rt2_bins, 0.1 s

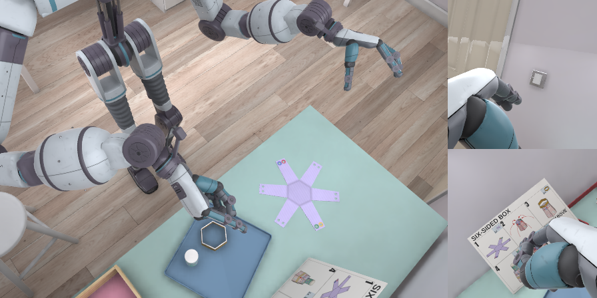R 676 -138 1095, 48 73 -49, 78 -61 -15, 0, tips 44 96 117, 40 132 153, 7 50 80. L 675 423 1108, 78 -30 -54, -55 -74 -39, 119, tips 21 13 152, 30 -130 154, 6 -130 154. Base. Camera 853 -400 1932, -31 35 -88, 68 73 6

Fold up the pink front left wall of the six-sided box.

0 124 136 127 141 134 129 255 128 128 128 128 127 128 128 128 128 128 128 128 128 128 128 0 128 128 128 128 128 128 128 128 128 128 128 128
